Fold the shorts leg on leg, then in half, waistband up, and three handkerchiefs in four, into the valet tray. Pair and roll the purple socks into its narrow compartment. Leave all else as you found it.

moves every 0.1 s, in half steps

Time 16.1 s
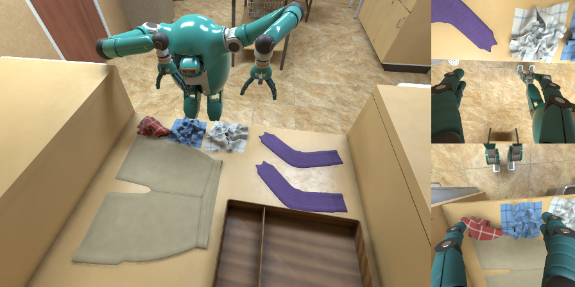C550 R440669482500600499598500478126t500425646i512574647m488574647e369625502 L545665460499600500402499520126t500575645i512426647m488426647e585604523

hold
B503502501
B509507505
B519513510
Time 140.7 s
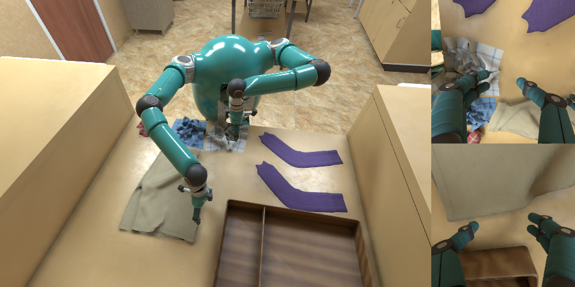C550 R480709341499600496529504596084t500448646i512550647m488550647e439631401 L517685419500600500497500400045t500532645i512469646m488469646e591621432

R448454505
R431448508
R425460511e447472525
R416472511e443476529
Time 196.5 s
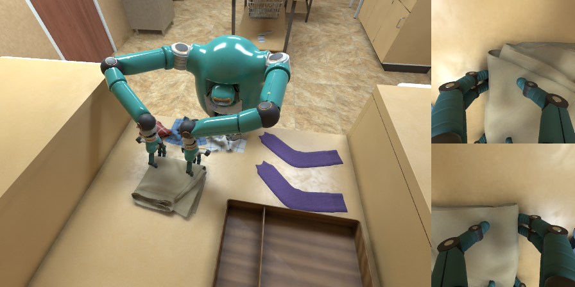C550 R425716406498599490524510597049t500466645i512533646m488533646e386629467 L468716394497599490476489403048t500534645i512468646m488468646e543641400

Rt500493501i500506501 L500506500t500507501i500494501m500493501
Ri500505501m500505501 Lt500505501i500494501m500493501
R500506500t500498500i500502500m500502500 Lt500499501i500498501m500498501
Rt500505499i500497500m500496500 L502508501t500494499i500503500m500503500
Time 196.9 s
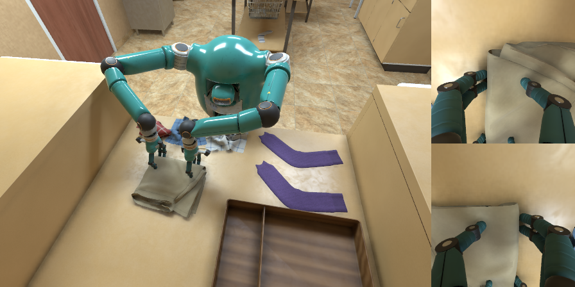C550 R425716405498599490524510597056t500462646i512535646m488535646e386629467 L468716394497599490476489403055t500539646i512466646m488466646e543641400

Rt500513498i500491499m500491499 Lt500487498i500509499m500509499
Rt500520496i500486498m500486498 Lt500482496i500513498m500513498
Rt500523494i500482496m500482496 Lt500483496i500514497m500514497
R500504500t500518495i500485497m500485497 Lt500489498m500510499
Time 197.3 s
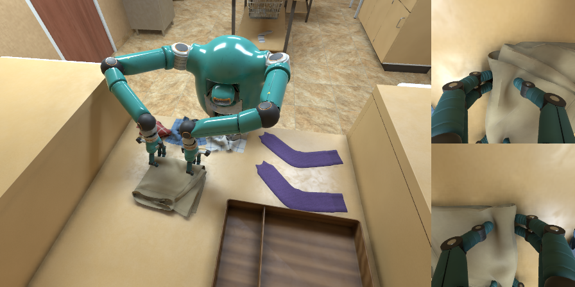C550 R425716405498599490524510597029t500478643i512524645m488523645e386629467 L468717394497599490476489403030t500524643i512477645m488476645e543642399

R499504502t500508499i500492499m500492499 Lt500495500i500505500m500506500
R499506502t500502501i500497501m500498501 L500506500t500499501i500502501m500503501
Rt500499502i500500502m500500502 Lt500501501i500501501m500501500
Rt500499502i500501502m500501502 Lt500501501i500501501m500501500
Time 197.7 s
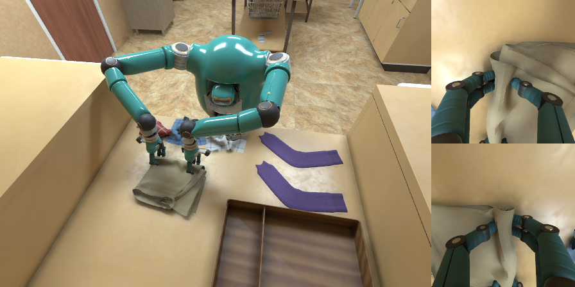C550 R425716405498599490524510596018t500482642i512518645m488518645e386629467 L468717395497599489476489404026t500522644i512479645m488479646e543642400

R500508500t500498502 Lt500501501i500501500m500501500
Rt500496502i500502501m500503501 Lt500502501i500499500m500499500
Rt500492502i500506501m500506501 Lt500505502i500495501m500496501
Rt500489502i500508500m500509500 Lt500507502i500493501m500494501
R498506499t500489502i500508500m500508500 Li500493501m500494501
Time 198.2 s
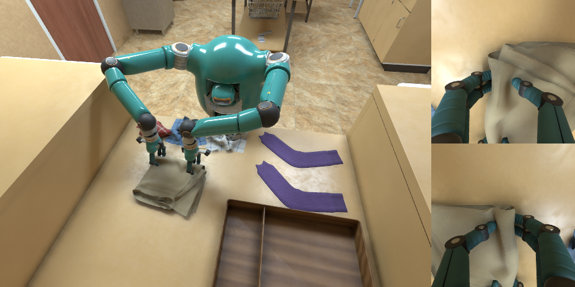C550 R425716406498599490524511596027t500478644i512522646m488523646e386629467 L468716395497599489476489404030t500524645i512477646m488477646e543641400

Rt500490502i500508500m500508500 Lt500507501i500493501m500493501
Rt500490502i500507501m500506501 L501508498t500506501i500493501
Ri500506501m500505501 Lt500506501m500494501
Rt500498501i500500501m500500501 Lt500502501i500498501m500498501
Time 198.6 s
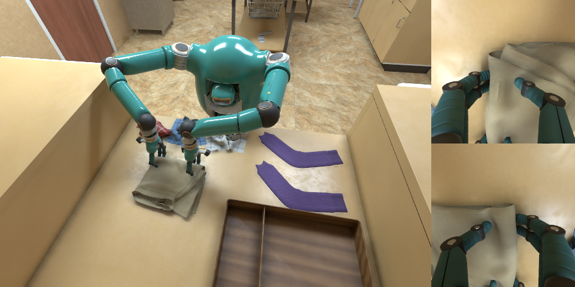C550 R425716405498599490524510596040t500471645i512528646m488528646e386629467 L468716394497599489476489404038t500529645i512474646m488474646e543641400

Rt500507499i500496500m500496500 L502506501t500495499i500503500m500503500
Rt500516496i500489498m500489498 Lt500489498i500507499m500507499
Rt500523492i500483495m500483495 L501508498t500485496i500510498m500510498
R499504502t500521493i500484496m500484496 Lt500485495i500511497m500511497
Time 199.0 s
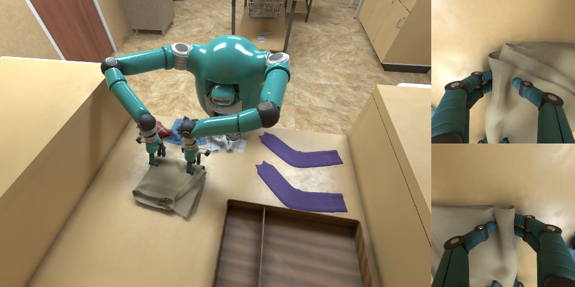C550 R425716405498599490524510596026t500479643i512522645m488522645e386630467 L468716394497599489476489403029t500524644i512478646m488477646e543642399

R500504504t500513496i500490498m500490498 Lt500486496i500510497m500511497
R499504502t500504500i500496500m500496500 Lt500493499i500506499m500506499
R498506499t500501501i500498500m500498500 Lt500499501i500502501m500502501
R500508500t500500502i500499501m500500501 L500508500t500501501i500500501m500500501
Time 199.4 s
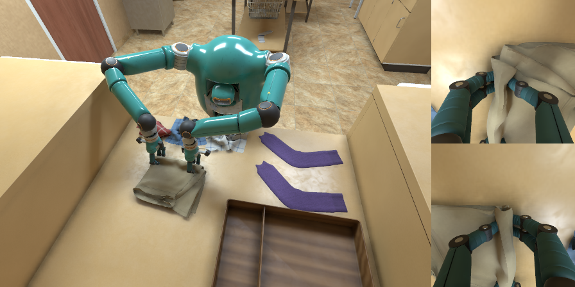C550 R425717405498599490524510596012t500487642i512516645m488516645e386630467 L468717394497599489476489404014t500515643i512485645m488484645e543641400

Rt500498502i500500501m500501501 Lt500502502i500499501m500500501
Ri500500501
R498508499t500497501i500501500m500501500 Lt500503502i500499501m500500501
Rt500495502i500502501m500502501 Lt500505502i500498501m500499501
Rt500494503i500501501m500501501 Lt500501501i500501500m500502500
Rt500497503i500498501m500497501 Lt500496499i500505498m500505498
R498506499t500500501i500497499m500497499 L501506498t500489496i500511496m500511496
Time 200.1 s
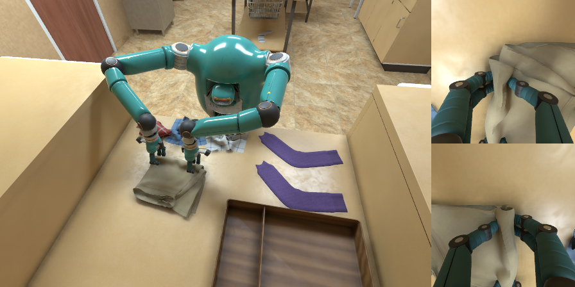C550 R425716406498599490524511596016t500485644i512518647m488519647e386630467 L468716395497599489476489404015t500516643i512483646m488483646e543642400

Rt500509497i500490497m500490497 Lt500482493i500516494m500516494
Rt500517493i500484494m500484494 L501508498
Rt500516493i500485494m500485494 L500508500t500484493i500512496m500511496
R499506502t500517492i500484494m500485494 Lt500484493i500512496m500511496
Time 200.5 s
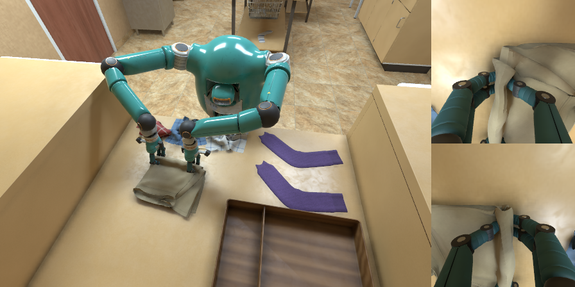C550 R425716405498599490524511596008t500488643i512514646m488513645e386630467 L468716394497599489476489404004t500512642i512490644m488490644e543641400

Rt500517492m500485494
Ri500484494 L502508501
Lt500483492
Rt500518491 Li500512495m500512495
hold
hold
R499508502
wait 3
R497492496 L501492498503500499500
R496478494503500499500 L498478495
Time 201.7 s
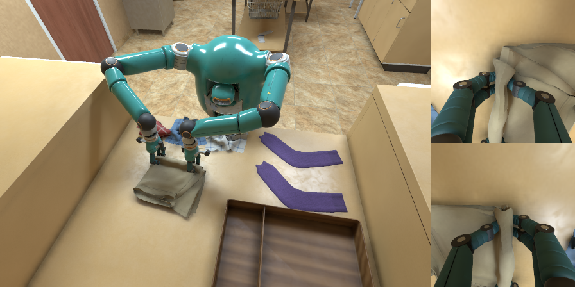C550 R425716405498599490524510597008t500489643i512514646m488513645e386629467 L468716394497599490476489403003t500511643i512490644m488491644e543641399

R496464491503500499500 L498466490503500499500
R498458490503500499500 L498458490505500498500i500513495
R498456490504500500500m500485494 L498456490
R498458490505500498500 L498458490503500499500
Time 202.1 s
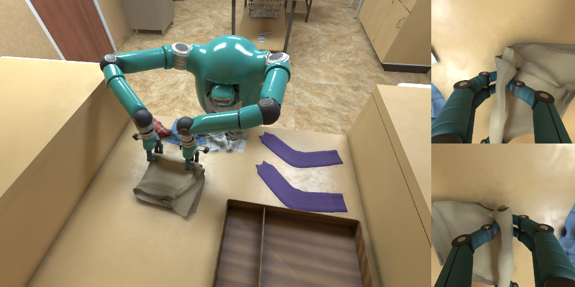C550 R424707403498600492524508597007t500489643i512513646m488513645e386626467 L468707392498600492476492403003t500511643i512490644m488490644e543637400

R499458488 L496458489503500499500t500483492
R498460490503500499500e508480497 L498458490505500498500
R497462492504500500500 L497462492
R497468492 L499468493503500499500i500514494m500513495
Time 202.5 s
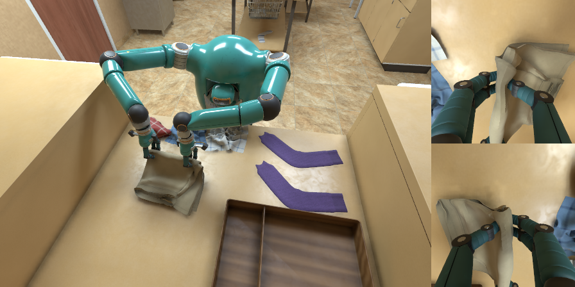C550 R424698401499600495524505597007t500489643i512513646m488514645e388622467 L467698390499600495476495403003t500510643i512490645m488490644e542633400

R498484495 L500484496t500483491
hold
R500500500 L500500500
hold
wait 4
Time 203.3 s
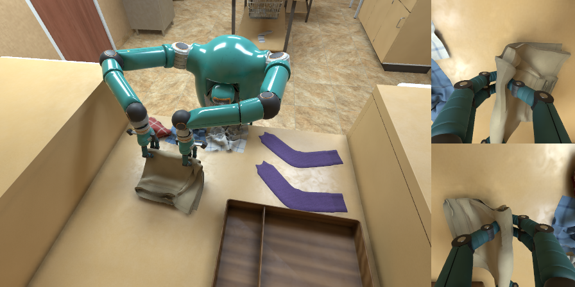C550 R424696400499600495524505597007t500489643i512513646m488514645e388622467 L467696389499600495476495403003t500510643i512490645m488490645e542632401

R498480495497500501500 L500480496497500501500
R498460490493500501500 L498460490492502503500
R498446486490502502500 L497446487489502504500
R497446487490502502500 L497446487490500502500
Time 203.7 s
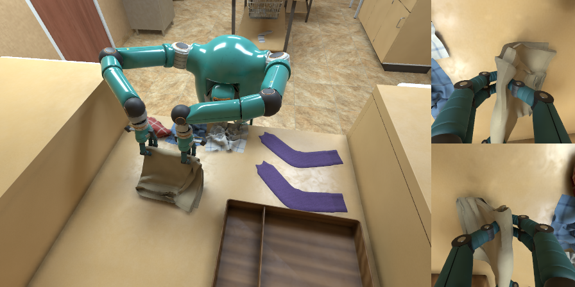C550 R423689398498600491525509596007t500489643i512513646m488514645e388619468 L467689387498600491475490404003t500510643i512490645m488490645e543627401

R497442485489500504500e505472507 L498442486490500502500
R498440486489500504500 L498440486489502504500
R500438487489500504500 L498438486489502504500
R499436488489502504500 L498434486489500504500
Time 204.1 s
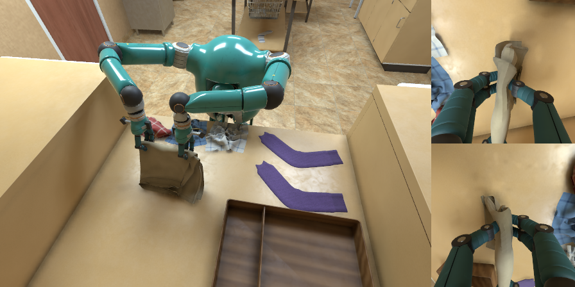C550 R423676395496598483525517595007t500489643i512513646m488513645e389614470 L466676384496598483475483405003t500510643i512490645m488491645e543620402

R499436488489502504500 L500434487489500504500
R501434489487500503500 L500434487487500503500
R502434492485502503500 L500434487485502503500
R504434493482502504500i500485494e503474517 L502434487482502504500
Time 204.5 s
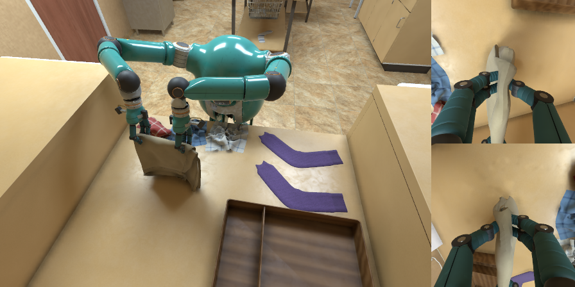C550 R423664393494597476525525593007t500489643i512513646m488513645e389610472 L466664381494597476475475407003t500510643i512490645m488491645e544613404

R506436492481502506500e504470518 L507434490479502505500
R508436493478504507500t500518491 L509434491478504507500
R512438495478504507500m500485494 L510438489478504507500
R514440494481504506500 L513440488481502506500
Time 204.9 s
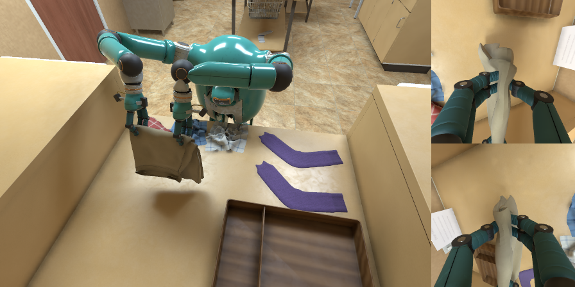C550 R424648391488591460526542587007t500488643i512512645m488513645e390604476 L467648378488591460474458413003t500510643i512490645m488491645e549606406

R514442494481502506500t500519491 L513442488481502506500
R514444494481502506500 L513444491482504504500
R513448497482502504500i500485494 L514448494484504505500
R513456497485502503500m500485494 L513454493484502505500t500482491
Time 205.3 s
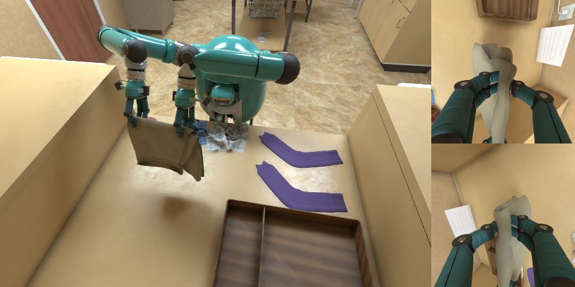C550 R427636389484584448525554580007t500488644i512512645m488512645e391601477 L470636376483584449474446420003t500510643i512490645m488491645e554600408

R507474499492502503500t500520490 L507472495
R503490499 Lm500513494
Li500514494
R500500500
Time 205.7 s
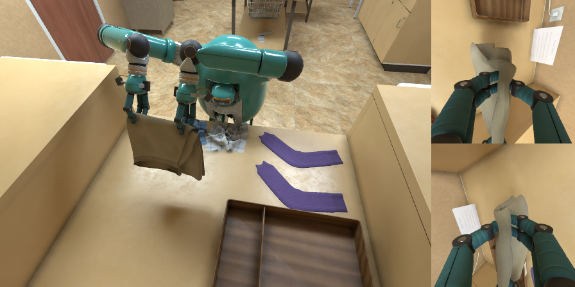C550 R428632389482582446526557578007t500488644i512512645m488512645e392600477 L471632375482582446475443422003t500510644i512490645m488491644e555599409

L502498501m500514494
B500501500
B500506502
B500514504
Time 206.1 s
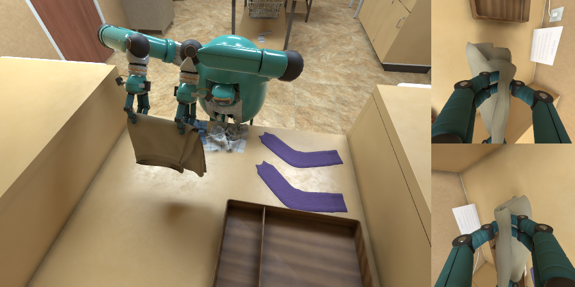C550 R429632389483582446525557578007t500488644i512512645m488512645e393600476 L472632375482582446475443422003t500510644i512490645m488491644e556599409

B500520505
B500521505
B500516504
B500507502
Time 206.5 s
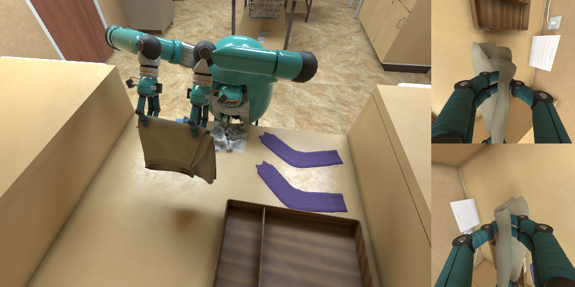C550 R440632385483582446524557579007t500488644i512512645m488512645e401600472 L483632372483582445476443422003t500510644i512490645m488491644e565599407

R492500503498500499500 B500501500
B500500500
B500502501
B500503501
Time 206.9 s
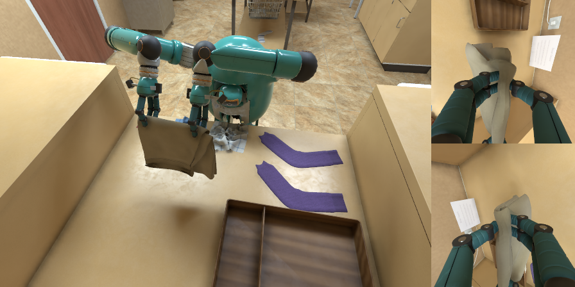C550 R439632385484582445524557578007t500488644i512512645m488512645e402600472 L482632372483582445476443422003t500511644i512490645m488491644e566599407

B500504501
B500505501
B500506501
B500507502
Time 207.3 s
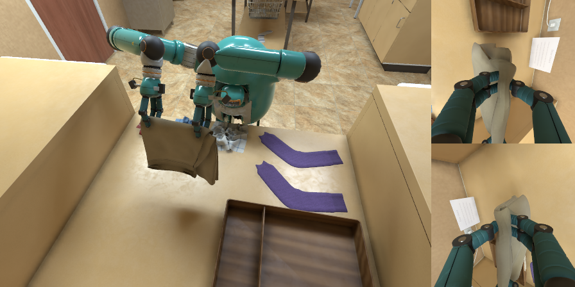C550 R442632384484582445524557578007t500488644i512512645m488512645e404600471 L485632371483582445476443421003t500510644i512490645m488491644e568599407

B500508502
B500508502
B500509502
B500509503
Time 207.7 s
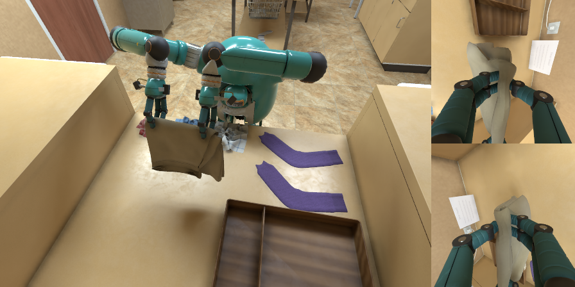C550 R446632383484582445523557579007t500488644i512512645m488512645e407600470 L489632370484582445477443421003t500511644i512490645m488491644e572599406

B499510503
B499510503
B500510502
B500511502
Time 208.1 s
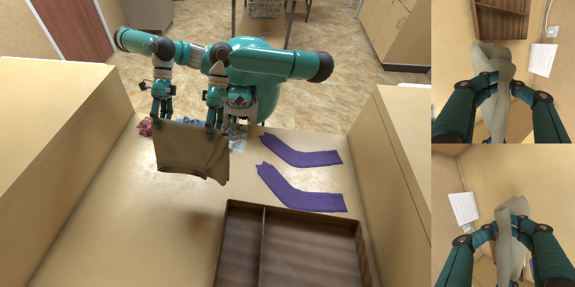C550 R452632381485582445523557579007t500488644i512512645m488512645e412600468 L495632369484582445477443421003t500510644i512490645m488491644e577599405

B500511503
R500500500 B500511503
B500511503
B500511503
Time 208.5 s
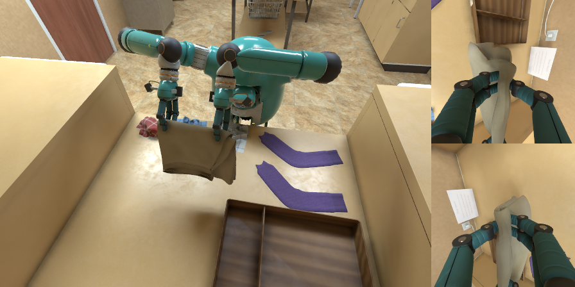C550 R457632379485582445522557579007t500488644i512512645m488512645e417600466 L500632367484582445478443421003t500511644i512490645m488491644e583599405

B500510503
B500510502
B500510502
B500510503
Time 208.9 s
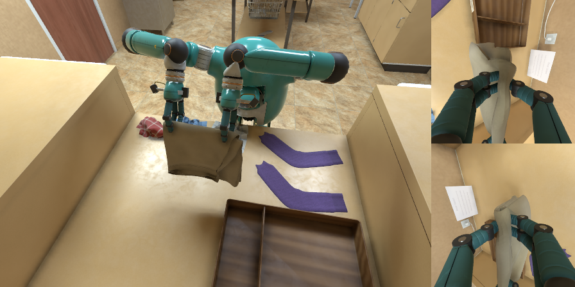C550 R462632378485582445522557579007t500488644i512512645m488512645e421600464 L505632366485582445479443421003t500511644i512490645m488491644e588599404

B500509503
B500509502
B500508502
B500507502
